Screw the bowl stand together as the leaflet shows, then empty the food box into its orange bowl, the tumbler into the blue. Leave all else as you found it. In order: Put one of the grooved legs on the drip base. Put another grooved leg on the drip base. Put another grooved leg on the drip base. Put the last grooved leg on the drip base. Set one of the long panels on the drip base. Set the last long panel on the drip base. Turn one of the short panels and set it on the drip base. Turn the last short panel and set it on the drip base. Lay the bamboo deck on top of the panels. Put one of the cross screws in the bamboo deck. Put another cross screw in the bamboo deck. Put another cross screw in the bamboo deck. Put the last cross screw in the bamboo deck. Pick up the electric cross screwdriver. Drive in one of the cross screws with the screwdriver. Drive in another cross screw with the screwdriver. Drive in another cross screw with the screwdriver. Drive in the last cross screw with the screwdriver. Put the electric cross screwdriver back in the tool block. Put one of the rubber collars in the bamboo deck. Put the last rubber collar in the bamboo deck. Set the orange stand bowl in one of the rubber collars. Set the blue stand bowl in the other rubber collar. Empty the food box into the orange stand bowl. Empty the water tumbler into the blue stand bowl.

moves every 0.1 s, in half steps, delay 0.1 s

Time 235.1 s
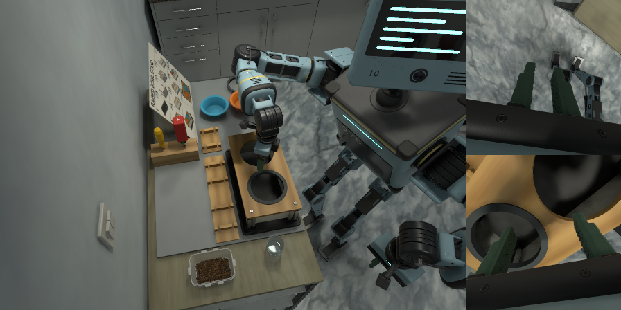C554 R524711402500600497533503594072e509662480 L593700304500600499448500586021e668656285

R486512609502502499500
R486514609
R486514609
R486512609e552516609
R486512611
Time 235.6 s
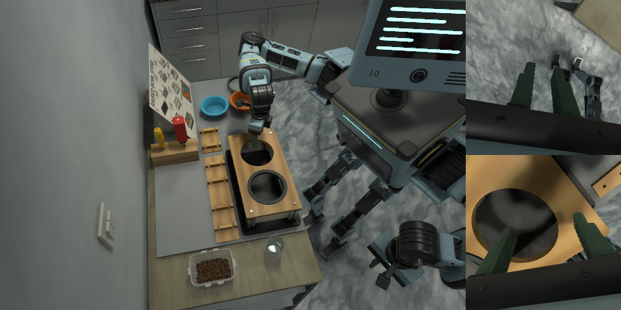C554 R520715435500600497534503594072e521668517 L593700304500600500448500586021e668656285

R486512609
R486512609
R485512607
R486512609
R488512608
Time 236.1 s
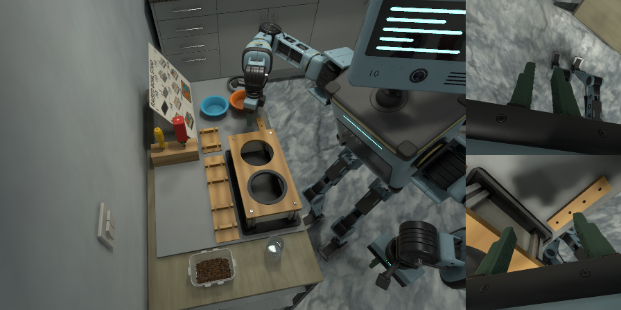C554 R516718461500600497534503594072e538674537 L593700304500600499448500586021e668656285

R488512608
R486512609e584522544
R485512607e576522535
R485512607e573518527
R485512607503502501500e567512521
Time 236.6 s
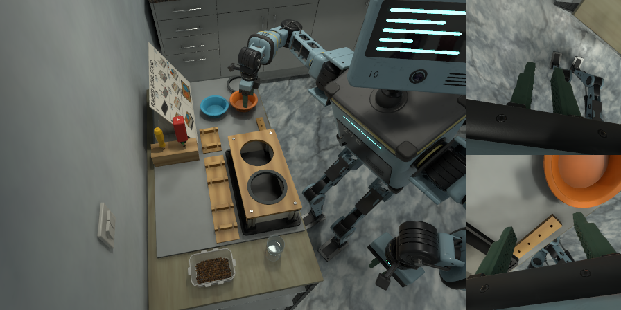C554 R512722491500600497534503594072e562680551 L593700304500600500448500586021e668656285

R486514609e561512516
R486512609502500499500e553512513
R485512607e541510509
R486512609e536506506
R485512607e525504504
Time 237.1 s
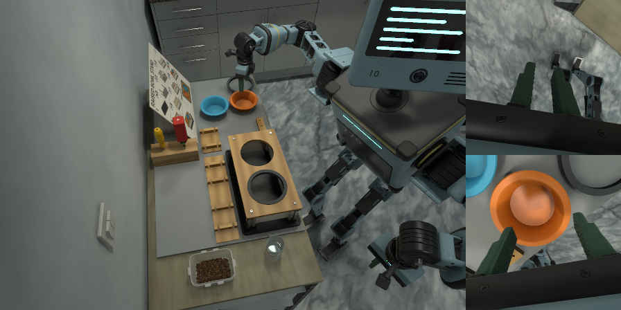C554 R508725523499600497534503594072e580683555 L593700304500600499448500586021e668656285

R486516605e518502502
R487530594e511502502
R488542574e507502502
R491544541e503502501
R496538514e501502502
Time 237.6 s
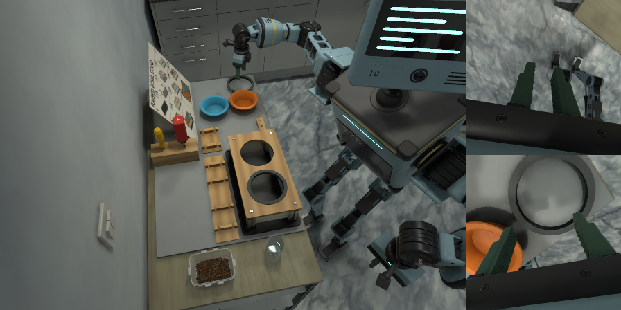C554 R505733548499600498535503594072e583684556 L593700304500600499448500586021e668656285

R498522501e500502500
hold
hold
hold
R499516503
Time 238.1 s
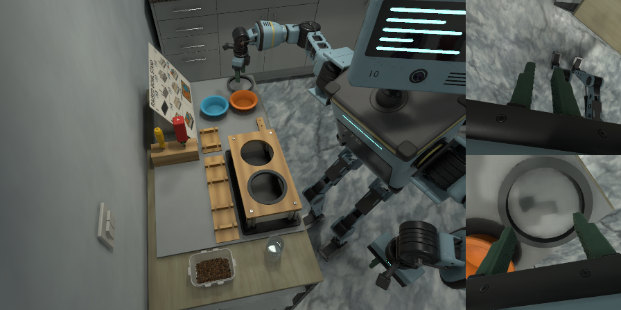C554 R505737548499600498534502594072e583684556 L593700304500600499448500586021e668656285

R499534504
R499546504
R499550503500498500500e499508498
R498546501e495510498
R499536498500498500538e497506499
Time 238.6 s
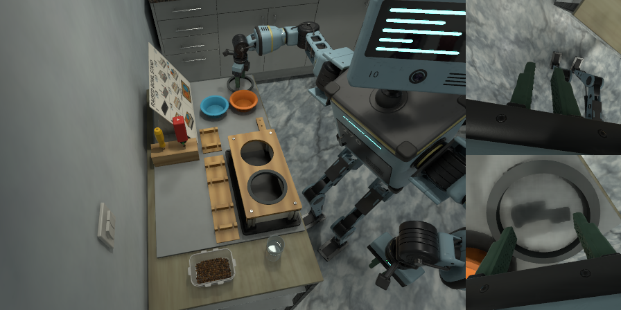C554 R504748549499600498534502594072e582686555 L593700304500600499448500586021e668656285

R500520500500500500500e502504499
R500508500500504500500e500500500
R500500500e500500500
hold
hold
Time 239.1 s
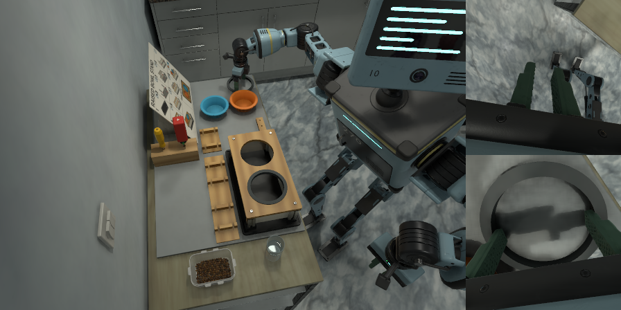C554 R504751549499600498535502594098e582686555 L593700304500600499448500586021e668656285

hold
hold
R500496500
R500476500
R501454497
R503428484e505492502
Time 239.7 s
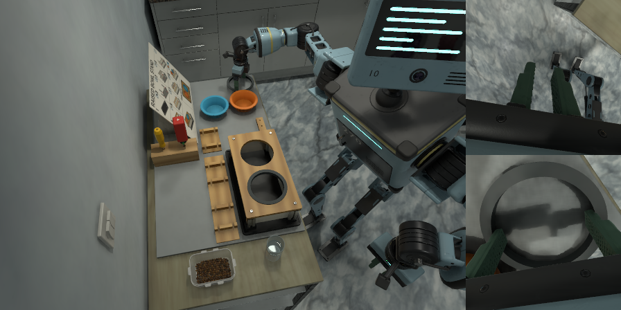C554 R504746549499600498535502594099e582685556 L593700304500600499448500586021e668656285

R505414466e501496502
R508426438e494498500
R509448412
R510466397
R512476390500498500500e473494497
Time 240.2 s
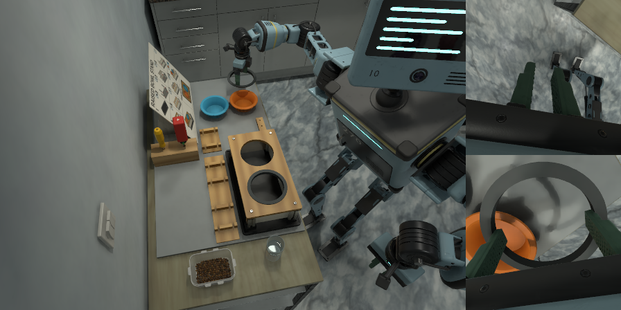C554 R506730534499600498535502594099e582684556 L593700304500600499448500586021e668656285

R514480389e464498494
R512482392e454496491
R512482390e445492488
R512482390e435488485
R514480389e429484479
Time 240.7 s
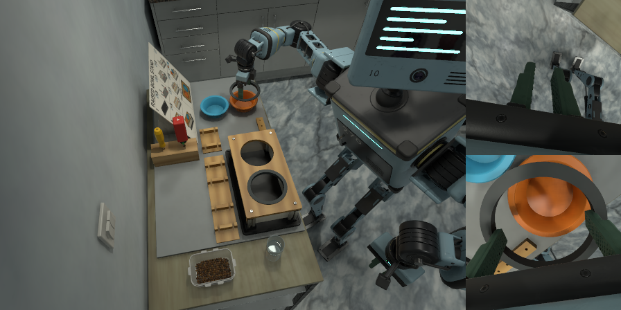C554 R510724501499600499534502594099e568681553 L593700304500600499448501586021e668656285

R512480390500500500500e422482471
R512480390e414480462
R512482390
R512482392
R512482390
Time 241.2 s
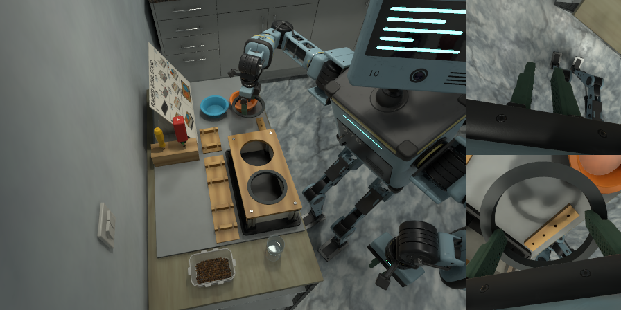C554 R513718471499600499534501594099e545676542 L593700304500600499448501586021e668656285

R511482388
R512480390
R512480392e424468410
R512480390e429466402
R512480390e438470397
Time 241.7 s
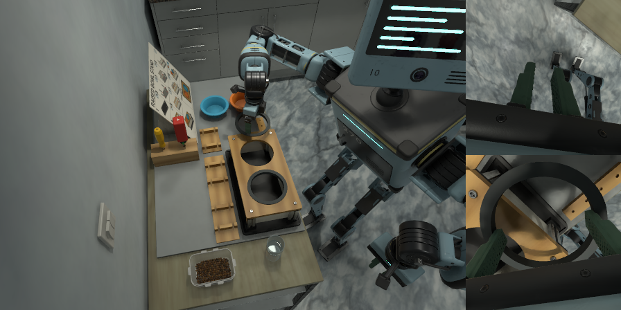C554 R517714444500600499534501594099e526670524 L593699304500600499448501586021e668655285

R512486392499498498500e448474395 Le500504500
R511498399
R509516412
R506530445
R503538478
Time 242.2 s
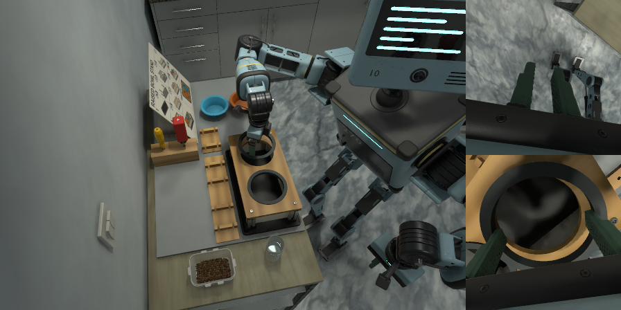C554 R520715417501600500534500594099e512665495 L593700303500600499448500586021e668655285

R501526496
R501510502
hold
R500500500
hold
hold
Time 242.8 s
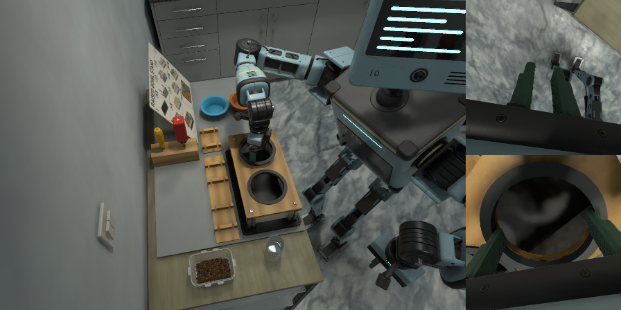C554 R520718417501600499534500594099e511666494 L593700304500600499448500586021e668656285

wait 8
R500504500
R500508500
R501510502
R500510500498500501500
R502512499
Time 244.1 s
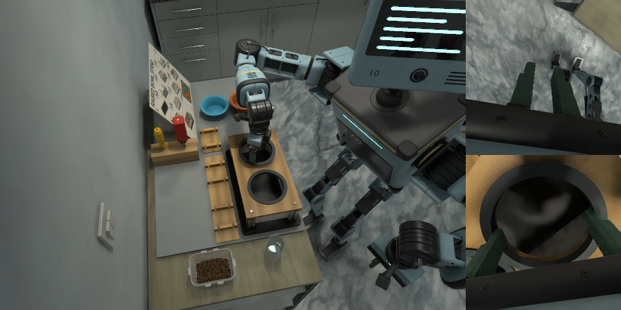C554 R520720417501600499534500594099e511667494 L593700304500600499448500586021e668656285

R500512500
R500500500500500500500
R500500500501500497500
hold
hold
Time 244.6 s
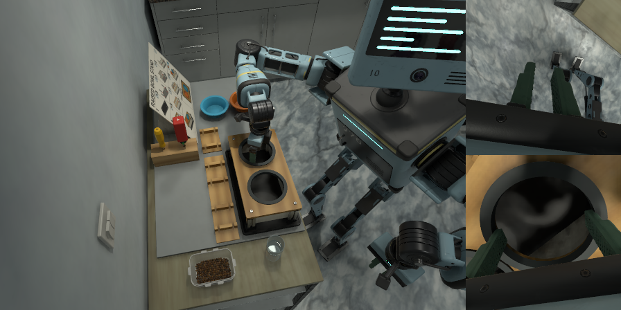C554 R520720417500600498534502594099e511668495 L593700304500600499448500586021e668656285

hold
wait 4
R501492502501498497500
R503486503501498496500
R503488501
R500496500
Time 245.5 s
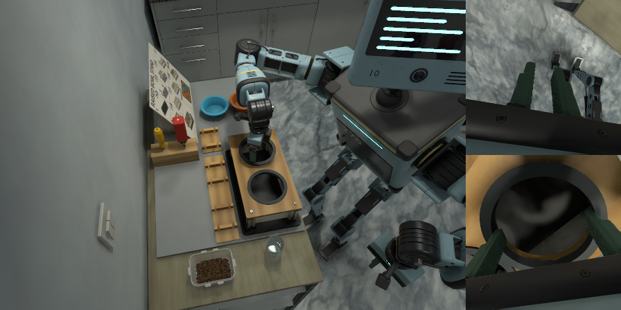C554 R520718417502600498533501594099e511667495 L593700304500600499448500586021e668656285

hold
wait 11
R500504500
R502508499501502502500
R502510499
R500510500
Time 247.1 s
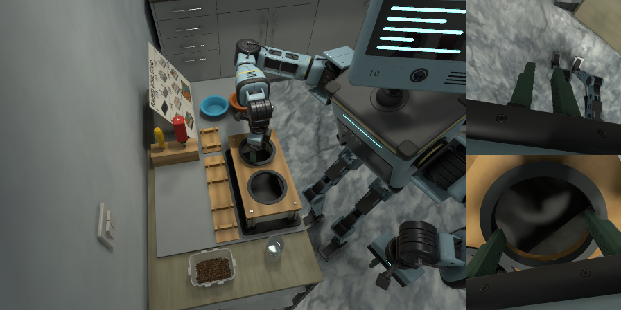C554 R520719417501600499534501594099e511667495 L593700304500600499448500586021e668656285

R500510500
R500510500
R500500500
hold
hold
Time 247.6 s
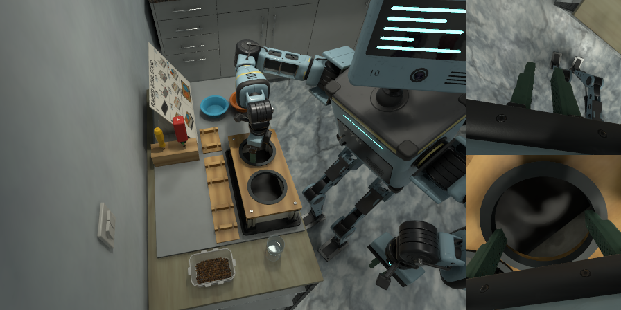C554 R520720417502600499534500594099e511668495 L593700304500600499448500586021e668656285

hold
hold
hold
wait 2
R498492501
R497484499498498501500
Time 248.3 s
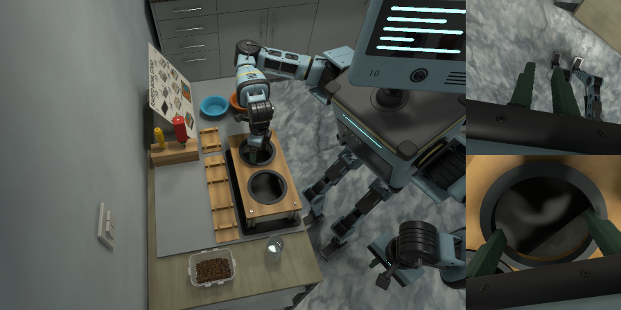C554 R520720417501600499534501594099e511668495 L593700304500600499448500586021e668656285

hold
R500496500
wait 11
R500502500
R500506500
R500510500500502500500
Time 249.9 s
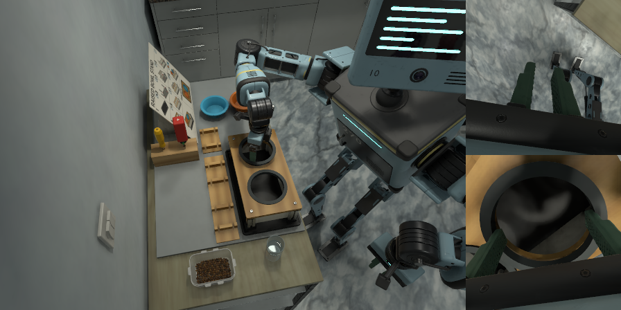C554 R520718417501600498533502594099e511667495 L593700304500600499448500586021e668656285

R500510500
R500510500
R500510500
R500510500
R500510500
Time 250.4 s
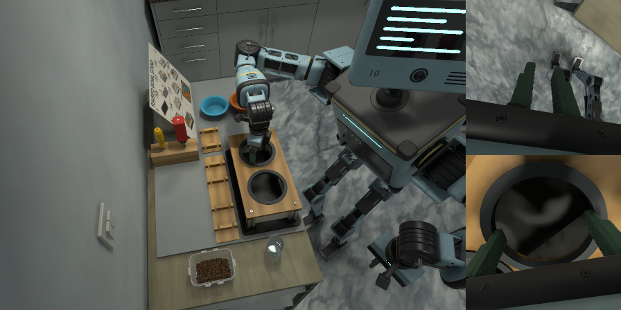C554 R520721417501600498534502594099e511669495 L593700304500600499448500586021e668656285

R500510500
hold
hold
hold
hold
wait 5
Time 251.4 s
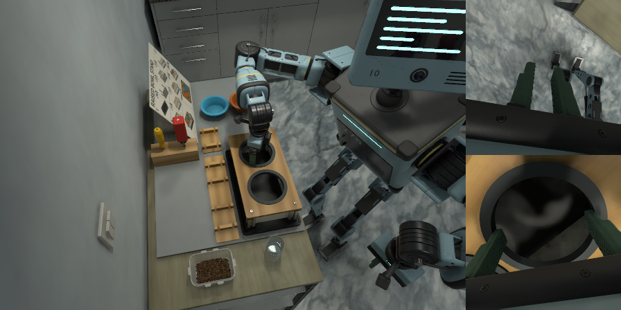C554 R520723417501600498534501594099e511669495 L593700304500600499448500586021e668656285

hold
hold
hold
hold
hold
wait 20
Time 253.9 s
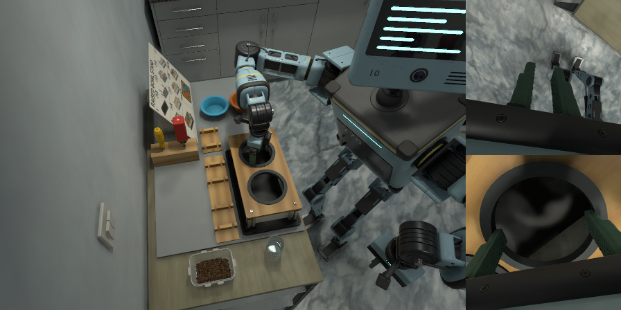C554 R520723417501600498534501594099e511669495 L593700304500600499448500586021e668656285

hold
hold
hold
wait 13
R500502500499500498490
R500502500499500498490
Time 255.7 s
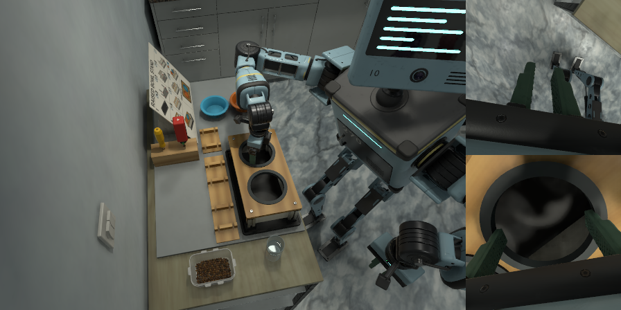C554 R520723417501600498534501594099e511669495 L593700304500600499448500586021e668656285

R500502500500500500490
R500500500500500500491
hold
hold
R500494500
R500478500
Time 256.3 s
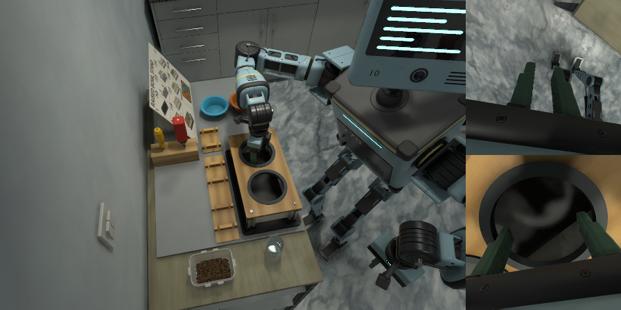C554 R520723417501600498534501594080e511669495 L593700304500600499448500586021e668656285

R498460507
R496450531
R493452558501500502500
R491476582
R488500598500500500476e541506598
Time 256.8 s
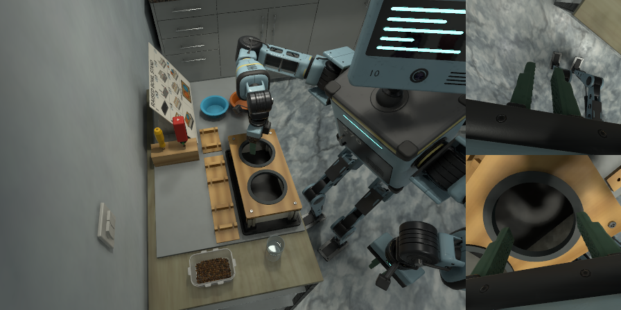C554 R519713423501600498534501594080e513666501 L593700303500600499448500586021e668656285

R488514604
R487516602
R488516604
R488514604
R487514602
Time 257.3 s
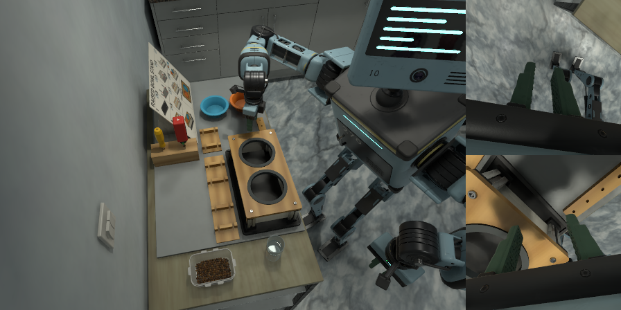C554 R516715450501600498534502594056e528671528 L593700304500600500448500586021e668656285

R489514600
R489514601
R487514602502502499500
R487514602e578518547
R487514602e578520540
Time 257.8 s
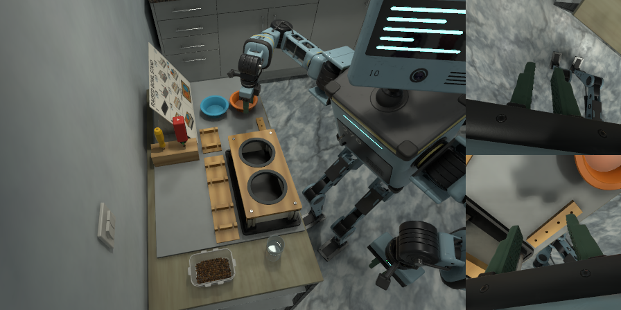C554 R512720481501600498534502594056e555677548 L593700304500600499448500586021e668656285

R487514602e573518531
R487516600e569514526
R489526589e558512520
R492536573
R495540544
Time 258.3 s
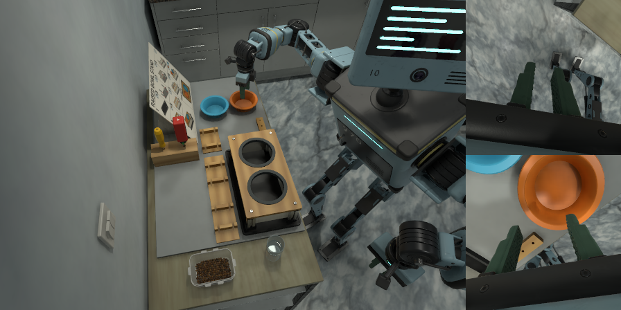C554 R509725507500600498534502594056e572681554 L593700304500600499448500586021e668655285

R498534518
R499520504
hold
hold
R500502500
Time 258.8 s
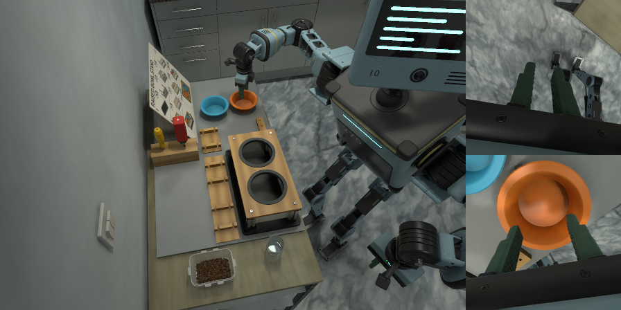C554 R508731511500600498534502594056e573681554 L593700304500600499448500586021e668655285

R500518500
R500534500501500502500
R500546500
R500550500500498500500e501508502
R500546500500496500500e497506499
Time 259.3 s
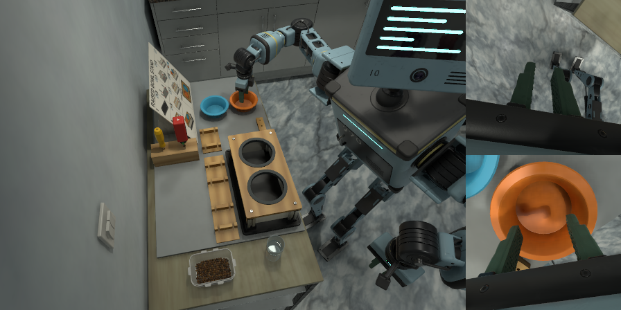C554 R508739511499600499534502594056e574680554 L593700304500600499448500586021e668655285

R500538500500498500540e498502501
R502522499500500500540
R499506498499504503540
R499502498500504500537
R500500500
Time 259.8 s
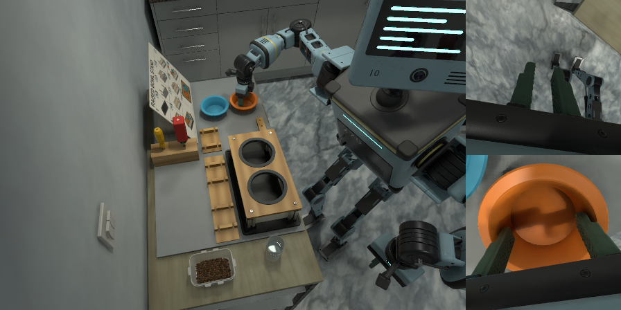C554 R508746511499600499535502594080e573681554 L593700304500600499448500586021e668655285

R500500500500500500500
hold
hold
R500496500
R500476500
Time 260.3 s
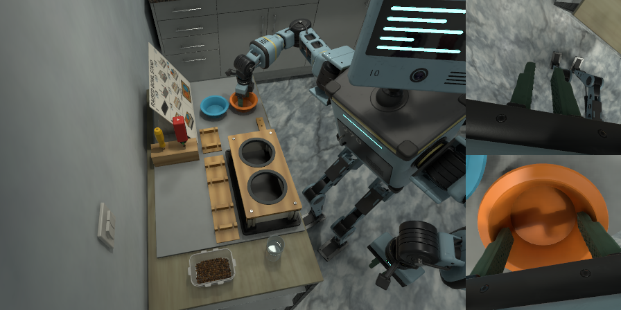C554 R508746511499600498535502594081e573681554 L593700304500600499448500586021e668656285

R500452500
R501424496
R503406484e493502498
R505406460e476504494
R509416435e457496486
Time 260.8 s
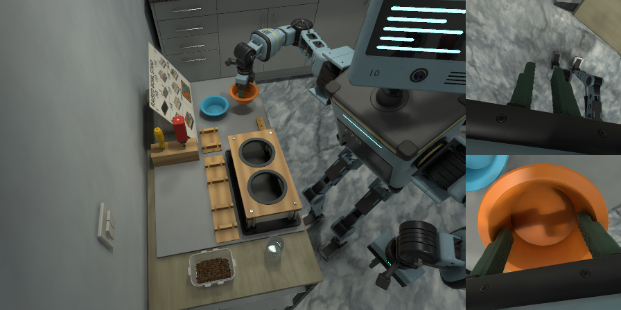C554 R509728508499600498535502594081e573681554 L593700304500600499448500586021e668656285

R512440413e439488479
R513462400e429486474
R515474393
R516476390
R516480390
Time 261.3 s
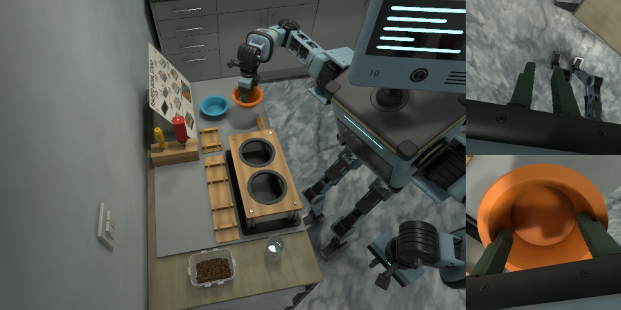C554 R512715483500600499535501594081e556678549 L593700304500600499448501586021e668655285

R514480391498498501500
R515480388
R515480388
R516480390e418470412
R514478391e426466405 Le501496502
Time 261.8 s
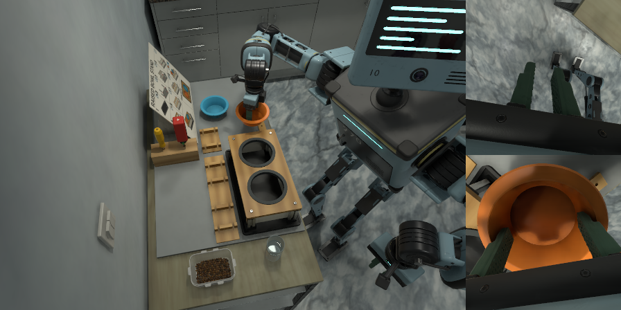C554 R517710454500600499534501594081e532671532 L593700304500600499448501586021e668655285

R514478391e435468400
R516478390e442472391
R516476390e453468392 Le499506498
R515480393e463474390
R514480391e472476385
